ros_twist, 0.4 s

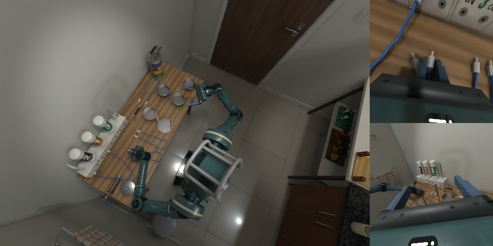R 344 -364 384, 76 65 -7, 65 -76 -1, 110. L 579 89 16, 71 7 -71, 9 -100 -1, 20. Base. Camera 182 92 1375, 9 -28 -95, -90 -44 5

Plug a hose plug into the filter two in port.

right_twist: {linear: {x: 0.000, y: 0.000, z: 0.000}, angular: {x: 0.00, y: 0.00, z: 0.00}}
right_gripper: {position: 0.110}
left_twist: {linear: {x: -0.002, y: -0.002, z: 0.007}, angular: {x: 0.00, y: 0.00, z: 0.00}}
left_gripper: {position: 0.000}
cmd_vel: {linear: {x: 0.000, y: 0.000}, angular: {z: 0.000}}
